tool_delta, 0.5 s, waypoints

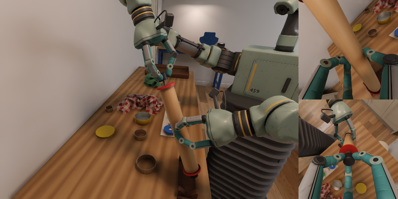R 40 146 438, 35 88 -31, -94 31 -16, 20, tips 0 -17 144, 16 10 145, -15 9 145. L 93 290 366, -79 48 39, 49 10 86, 26, tips 0 47 146, 4 -6 143, -6 -6 144. Base. Camera 513, 1 46 89, 100 -3 0

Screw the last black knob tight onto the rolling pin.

R490506473500499500485t500521489i471484480m529484479 L506500498500501499497t500471492i478517479m524517479 B500500500
